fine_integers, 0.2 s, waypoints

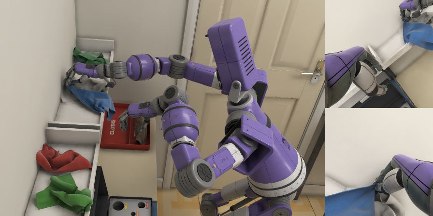R 809 -20 390, 66 15 -74, 72 16 67, 0, tips 13 44 124, 21 49 125, 2 48 126, -13 46 122. L 471 206 412, 21 1 -98, -98 -5 -21, 38, tips 15 -20 124, 21 -73 125, 4 -73 125, -13 -73 122. Base. Camera 242 1267 1305, 10 -80 -59, -98 -19 9
80866,-2028,38999,16136,20058,7765,0,1278,4356,12384,2117,4871,12514,175,4850,12625,-1252,4647,12186,47057,20612,41238,-21577,20612,-2199,3829,1455,-1985,12391,2112,-7308,12501,405,-7322,12527,-1288,-7336,12193,0,0,0

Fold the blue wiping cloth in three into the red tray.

80833,-2032,39062,16230,20053,7660,0,1955,7677,10569,1880,2758,11476,555,3703,11974,-1252,4646,12188,47039,20555,41195,-21701,20575,-2096,3829,1476,-2012,12388,2115,-7314,12499,405,-7343,12567,-1284,-7324,12235,-4,20,-4
